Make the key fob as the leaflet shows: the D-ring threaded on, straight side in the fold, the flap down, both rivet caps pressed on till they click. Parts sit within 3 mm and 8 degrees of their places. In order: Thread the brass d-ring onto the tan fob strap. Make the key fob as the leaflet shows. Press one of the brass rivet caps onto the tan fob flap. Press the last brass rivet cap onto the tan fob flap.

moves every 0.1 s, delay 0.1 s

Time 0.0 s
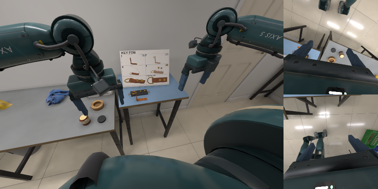C542 R552562331500600499591500540110e616521294 L467563303500600500408500461110e400517271

hold
B502498500
B506494498
B512488496
B518481494
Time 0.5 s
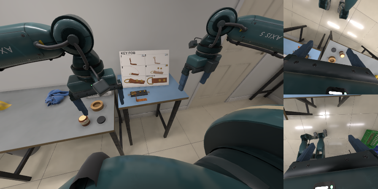C542 R558560330500600500592500539110e621520291 L473562303500600500407500462110e404516271

B523475493
B527471492
B530468491
B533465490
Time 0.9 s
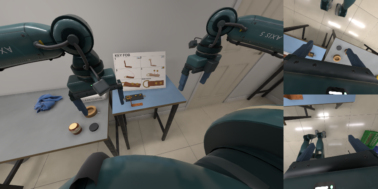C543 R557566337500600500592500539110e619525297 L472567310500600500408500462110e403521275

B535463489
B536463489
B534464490
B532466490
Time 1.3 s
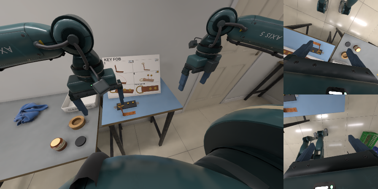C543 R558563337500600499592500538110e619522297 L471564311500600500407500463110e403518278

B529468491
B526472492
B521478494
B516484495
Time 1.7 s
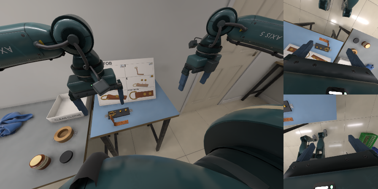C542 R559566332500600499592501539110e622525293 L473568305500600500407500462110e405521273

B510490497
hold
hold
hold
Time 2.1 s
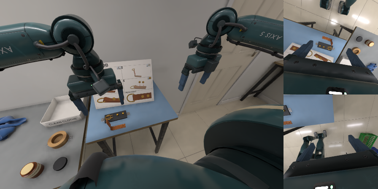C542 R552561331500600499591500540110e616520294 L467563303500600500408500461110e400517271

hold
hold
hold
hold
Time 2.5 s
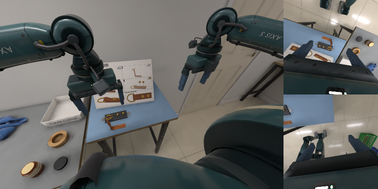C542 R555561332500600499591500541110e619520295 L470563304500600500408500461110e403516271

L499502501500497500460
L498504503499494499460
L496508506498489499460
L494511509497484498460
L493516513496478497461
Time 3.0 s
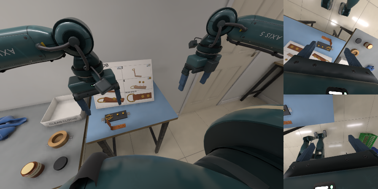C542 R555561332500600499591500541110e619520295 L468566306501600498415500447080e402518271

L491519515496473496500
L490521517496470496500
L490521518496468495500
L490522518496468494500
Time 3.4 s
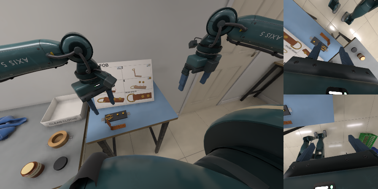C542 R555561332500600499591500541110e619520295 L465573312508599494439500421051e399524271

L490522518497468494500
L490522519498468494500e491510494
L490521520499468494500e490512493
L490521520500468493500e490514493
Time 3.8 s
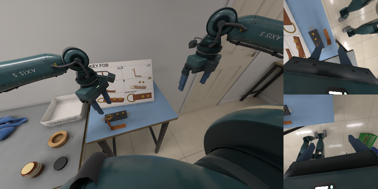C542 R555561332500600499591500541110e619520295 L460583320521598497487500401050e396529269

L490522520501468493500e490513492
L490523520501470494500
L490523519501472494500
L490525518502477495500
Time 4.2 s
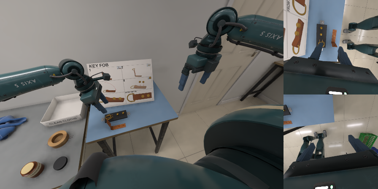C543 R554563329500600499592500539110e617522290 L455594328529595508529500404050e390537267

L491529516502482497500
L493531512501488498500
L494532510501494499500
L495529507
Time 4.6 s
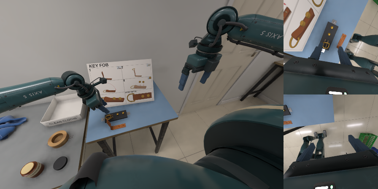C543 R554563329500600499592500539110e617522291 L452607334530594516547500412050e390544267

L496523505500499500500
L498516504
L499510503
L500505501
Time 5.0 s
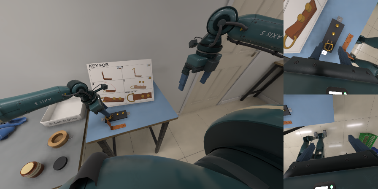C543 R554563329500600499592500539110e617522290 L451614336530594516547500412050e391548268

hold
hold
hold
L500504500500500500497
L500509501
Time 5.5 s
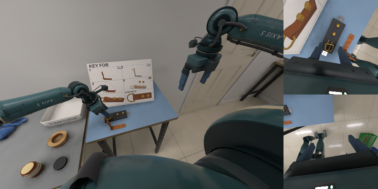C543 R554563329500600499592500539110e617522290 L451615336530594516547500412048e391548268

L500517501500501500500
L501521501
L501520500
L500515501
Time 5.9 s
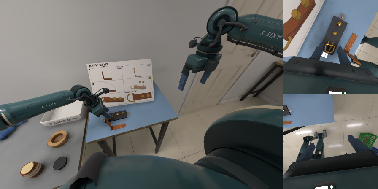C543 R554563329500600499592500539110e617522290 L451623336530594516547500412047e392552268

L500510500
L500505500
L500502500
hold
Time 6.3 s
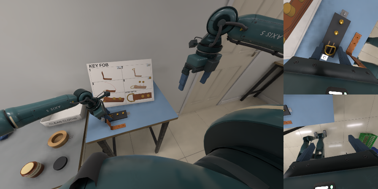C543 R554563329500600499592500539110e617522290 L451626336530594516547500412047e393554268

L500500500500500500482
hold
hold
hold
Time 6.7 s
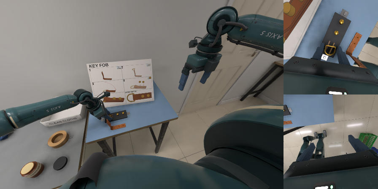C543 R554563329500600499592500539110e617522290 L451626336530594516547500412035e393554268

hold
hold
L500500500500500500492
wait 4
L500498500
L500493500
L501484499501501499500
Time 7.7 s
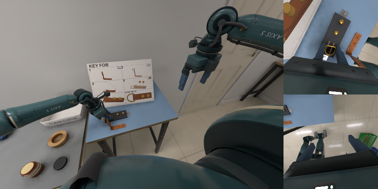C543 R554563329500600499592500539110e617522290 L451624336530594516547500411035e393553268

L501476496501503499500
L503468491501506498500
L504465486501509498500e490481493
L507469479501511497500
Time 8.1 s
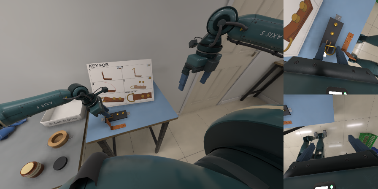C543 R554563329500600499592500539110e617522290 L452613333534593515539501408035e389547266

L509478473500511497500
L509489471500509497500
L508496473500507498500
L506500480500505499500
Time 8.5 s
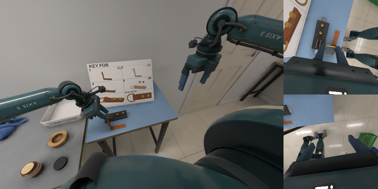C543 R554563329500600499592500539110e617522290 L455607322539592511527500404035e384545260

L504501488500503499500
L502501494
hold
L500500500
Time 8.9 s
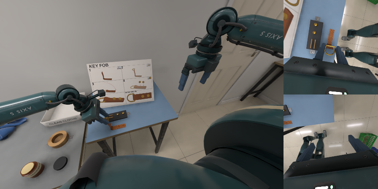C543 R554563329500600499592500539110e617522290 L456607318540591510524500403035e383546259

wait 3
L500502501500500501500
L500505501
L500507501500501501500
L501510500
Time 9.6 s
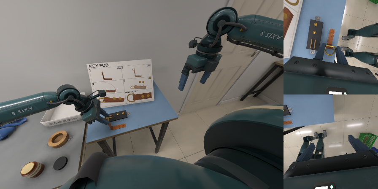C543 R554563329500600499592500539110e617522291 L456608319539592510524500403035e383546260

L501513500
L501517500
L501520500500500499500
L502524500
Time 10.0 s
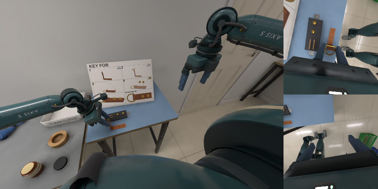C543 R554563329500600499592500539110e617522290 L457615319539592510524500403035e384550260

L502525501
L502523500500500499500
L501521500
L500517500501500499500
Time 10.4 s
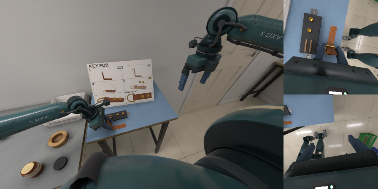C543 R554563329500600499592500539110e617522290 L457625319540591509524500403035e386555261

L500513500
L499508500
L500504500500500500510
L500502500500500500508
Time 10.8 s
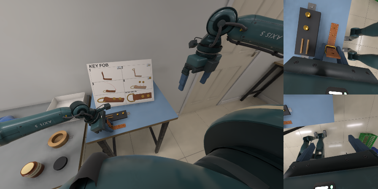C543 R554563329500600499592500539110e617522290 L457629319541591510524500403035e386557260

hold
hold
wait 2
L499497500
L497494499
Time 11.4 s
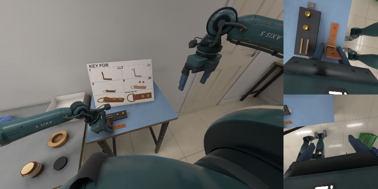C543 R554563329500600499592500539110e617522290 L457629319541591510524500403043e386557260

L494487499
L491482498
L489478498
L489478497
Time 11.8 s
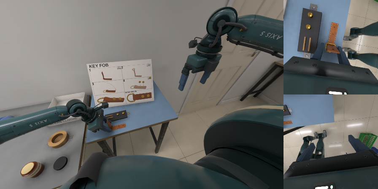C543 R554563329500600499592500539110e617522290 L454623318541591510524500403043e383554258

L491482498e494487495
L494488498
hold
hold
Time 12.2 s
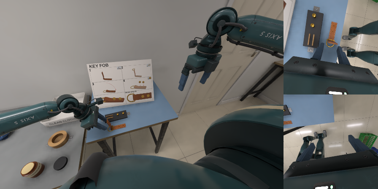C542 R555561332500600499591500541110e619520295 L452615318540591511526501403043e384548254

hold
L500500500500499500471
hold
hold
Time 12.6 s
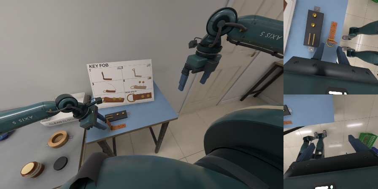C542 R555561332500600499591500541110e619520295 L452615318540591512527500404028e384548254

hold
hold
hold
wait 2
L503500500
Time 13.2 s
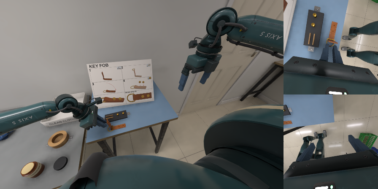C542 R555561332500600499591500541110e619520295 L452615318540591512527501404014e384548254

L505499501
L509499502499500502500
L512499503498500504500
L514500504498500506500
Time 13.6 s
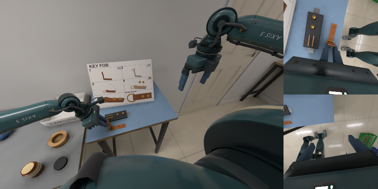C542 R555561332500600499591500541110e619520295 L456614319537592510527500404014e386548258

L514501505498500508500
L515503504498500508500
L515505503498500509500
L514507504498500509500
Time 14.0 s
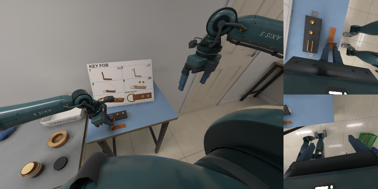C542 R555561332500600499591500541110e619520295 L462616320527596507527500404014e393546266

L514509504498500509500
L513513503497500510500
L512515503497500510500
L510517503498501511500
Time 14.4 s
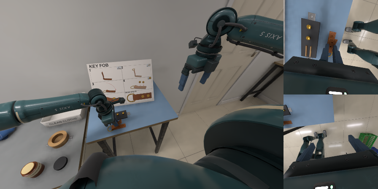C542 R555561332500600499591500541110e619520295 L468621322512599503527500404014e403546275

L507517502498500510500
L504514501498500508500
L502510500498500506500
L501505500
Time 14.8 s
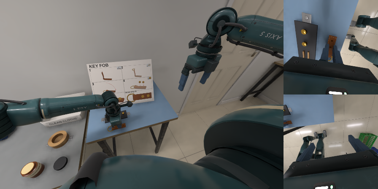C542 R555561332500600499591500541110e619520295 L469626322502600500526500404014e411547280

hold
hold
L500498500500500500506
L500494502500500500513
L498489507
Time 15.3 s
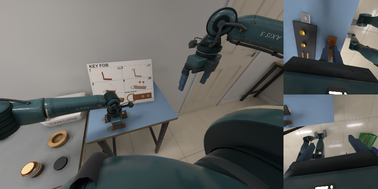C542 R555561332500600499591500541110e619520295 L469625323501600500526500404027e412547280

L496485513
L493484522
L490485529
L489489532
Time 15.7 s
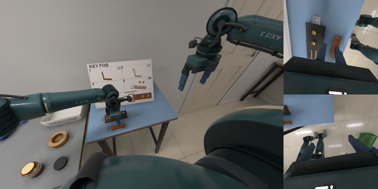C542 R555561332500600499591500541110e619520295 L466620331501600500526500404027e414544281

L490493530
L493497522500500501500
L495500514
L498501507
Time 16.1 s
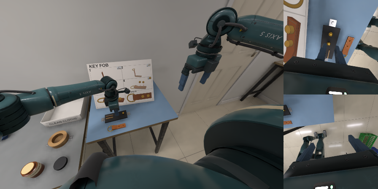C542 R555561332500600499591500541110e619520295 L463618341500600499526499404027e418545283

hold
hold
hold
L500502500
L500505500
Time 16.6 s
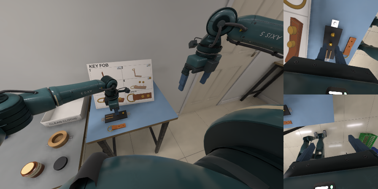C542 R555561332500600499591500541110e619520295 L463619341500600500526500404027e419545283

L500509500
L500511500
L500511499501500500500
L500509500
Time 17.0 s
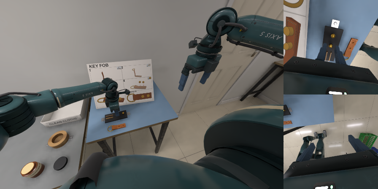C542 R555561332500600499591500541110e619520295 L463623341500600500526500404027e419547283

L499506500
L500504500
hold
hold
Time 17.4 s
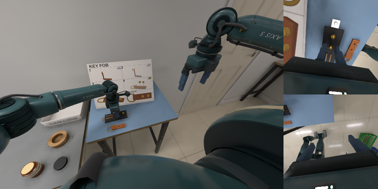C542 R555561332500600499591500541110e619520295 L463624341500600501526501404027e419548283

L500500500500500500473
hold
hold
hold
hold
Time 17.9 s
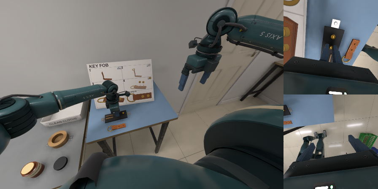C542 R555561332500600499591500541110e619520295 L463624341500600500526500404012e419548283

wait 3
L500497500
L501494498
L502491492
L504491484
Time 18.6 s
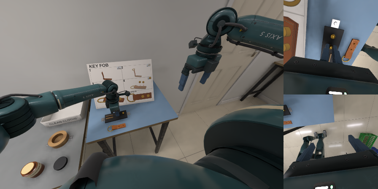C542 R555561332500600499591500541110e619520295 L463623340500600501527501404012e418547283

L507494473
L509498465
L509502465
L507504472e490496495
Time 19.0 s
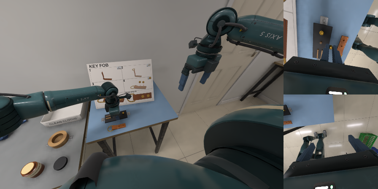C542 R555561332500600499591500541110e619520295 L467621327500600501526501404012e412544280

L505505482e496498498
L502503491e498499499
L501502496
hold
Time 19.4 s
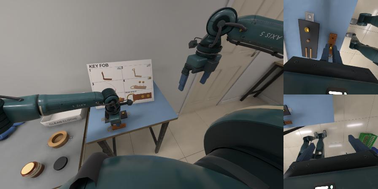C542 R555561332500600499591500541110e619520295 L468622322500600501526501404012e410544280

hold
hold
L500502500
L500505501
L500507501
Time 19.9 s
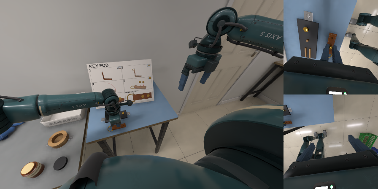C543 R554563329500600499592500539110e617522290 L467625321500600501524501403012e408546280

L500508501
L499508500
L499507500
L500507500
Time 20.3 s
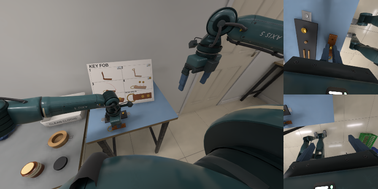C543 R554563329500600499592500539110e617522290 L467628321500600501524501403012e409548280

L500507500
L500507500
L500507500
hold
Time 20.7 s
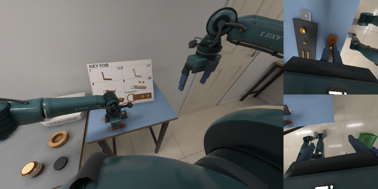C542 R555561332500600500591500541110e619520295 L468627322500600501526501404012e411546280

hold
L500505500
L500503500
L500501500
L500500500499500499514
hold
L500500500500500500500
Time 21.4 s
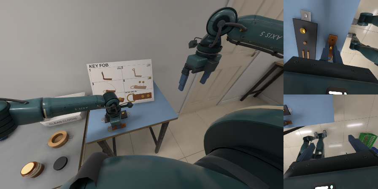C543 R554563329500600499592500539110e617522291 L467629321500600500524500403022e409549280

hold
hold
hold
L500497501
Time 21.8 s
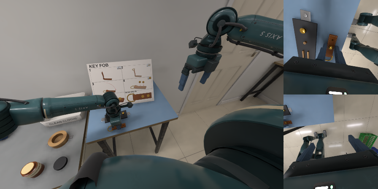C543 R554563329500600499592500539110e617522290 L467629321500600500524500403026e409549280

L500494502
L501489508
L502485515
L505484526
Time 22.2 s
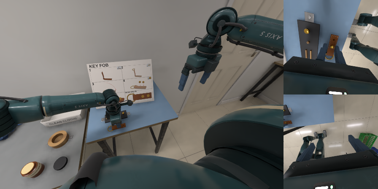C543 R554563329500600499592500539110e617522291 L467625325500600500524500403026e410547281

L506485534
L507490536
L506494533
L504498525
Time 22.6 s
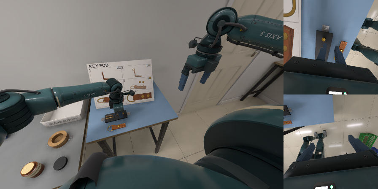C543 R554563329500600499592500539110e617522290 L470620340500600500524499403026e420547285

L502500515
L501501507
hold
hold
